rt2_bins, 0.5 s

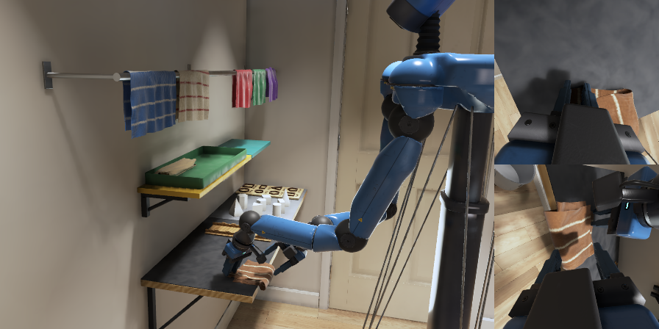R 472 61 809, 74 -1 -67, 67 -2 74, 65. L 608 89 779, 37 -23 -90, -52 -86 1, 24. Base. Camera 213 1439 1468, 24 -95 -22, -97 -25 2

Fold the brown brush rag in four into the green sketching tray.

0 128 128 128 128 128 128 80 126 125 127 128 128 128 224 128 128 128
